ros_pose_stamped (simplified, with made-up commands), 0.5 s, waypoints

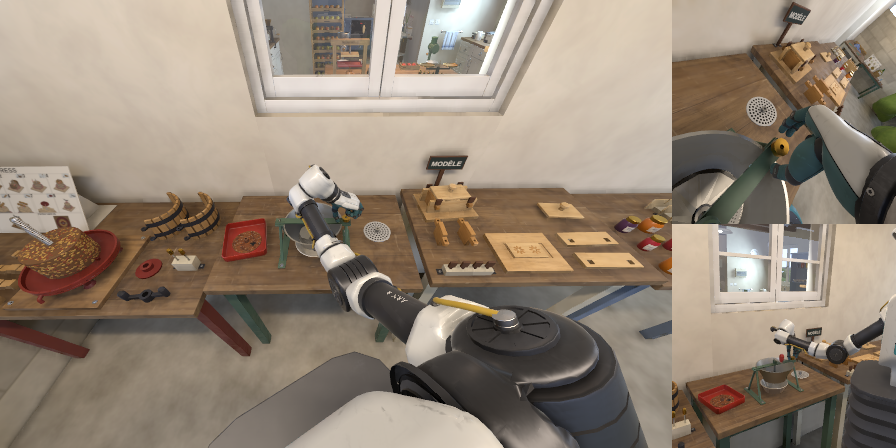R 549 -351 185, 0 0 -100, -15 -99 0, 51, tips 12 15 124, 24 80 126, 7 82 126, -10 42 58, -22 40 53. Base. Head -29 47. Camera 61 -40 760, 60 -33 -73, -48 -87 0
pose: {position: {x: 0.5491, y: -0.3511, z: 0.1851}, orientation: {x: 0.997, y: -0.073, z: 0.001, w: 0.000}}
gripper: {position: 0.0510}
thumb: {thumb_x: 0.0124, thumb_y: 0.0148, thumb_z: 0.1241}
index: {index_x: 0.0237, index_y: 0.0798, index_z: 0.1258}
middle: {middle_x: 0.0072, middle_y: 0.0817, middle_z: 0.1256}
ring: {ring_x: -0.0104, ring_y: 0.0418, ring_z: 0.0584}
little: {little_x: -0.0218, little_y: 0.0404, little_z: 0.0533}
base: {forward: 0.0000, left: 0.0000, turn_left: 0.000}
head: {pan: -0.506, tilt: 0.813}

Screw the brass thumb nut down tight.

pose: {position: {x: 0.5488, y: -0.3503, z: 0.2047}, orientation: {x: 0.996, y: 0.092, z: 0.000, w: -0.001}}
gripper: {position: 0.0599}
thumb: {thumb_x: 0.0152, thumb_y: 0.0095, thumb_z: 0.1240}
index: {index_x: 0.0232, index_y: 0.0841, index_z: 0.1252}
middle: {middle_x: 0.0064, middle_y: 0.0847, middle_z: 0.1245}
ring: {ring_x: -0.0103, ring_y: 0.0410, ring_z: 0.0644}
little: {little_x: -0.0216, little_y: 0.0395, little_z: 0.0583}
